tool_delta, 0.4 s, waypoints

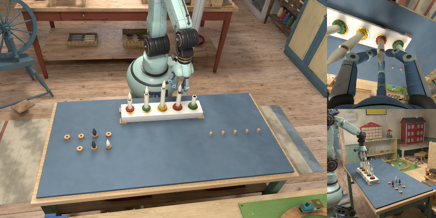R 125 739 920, 1 100 0, 100 -1 -6, 24, tips 0 -20 147, 17 10 146, -17 10 147. Base. Camera 913, 4 69 72, 100 -6 0

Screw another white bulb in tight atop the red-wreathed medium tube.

R500500500500500392501t500500500i500500500m501500500
